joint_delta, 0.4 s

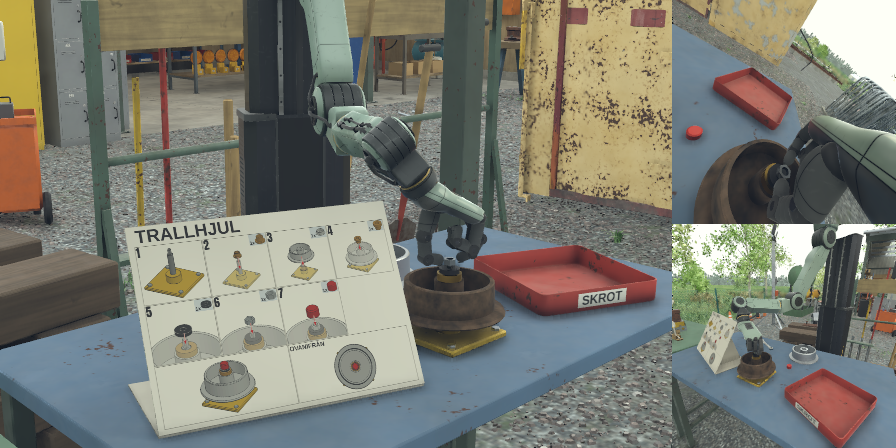R joints 3 24 71 39 -97 -90, 594 104 132, -1 3 -100, -4 100 3, 14, tips 22 32 128, 24 77 130, 8 54 76, -13 52 68. Torso joints 827. Base. Camera 2029 -529 614, -93 27 -25, 28 96 0

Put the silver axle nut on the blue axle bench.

R500385667456660786499t500502501i500502501m500499510r500498509 B500500500
